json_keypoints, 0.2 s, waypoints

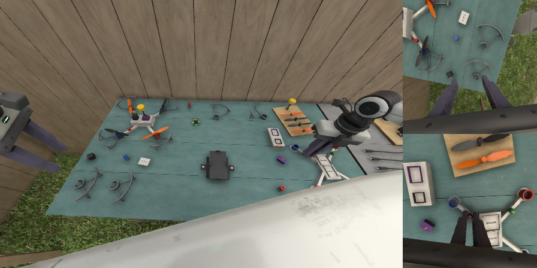R 298 -510 27, 1 0 -100, -45 -89 -1, 13. L 409 351 162, 0 0 -100, -100 -10 0, 60. Base. Camera 141 -16 515, 58 -14 -80, -23 -97 0
{"right": {"points": [297.1, -510.6, 146.5, 305.5, -495.8, 26.6, 290.8, -525.0, 26.4]}, "left": {"points": [409.2, 351.0, 281.9, 369.1, 346.9, 161.9, 449.0, 354.7, 161.8]}, "base": [0.0, 0.0, 0.000]}

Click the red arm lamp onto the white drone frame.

{"right": {"points": [297.4, -510.9, 136.5, 302.8, -501.3, 16.6, 293.6, -519.5, 16.5]}, "left": {"points": [409.9, 350.1, 281.8, 369.7, 346.1, 161.9, 449.6, 354.0, 161.7]}, "base": [0.0, 0.0, 0.001]}
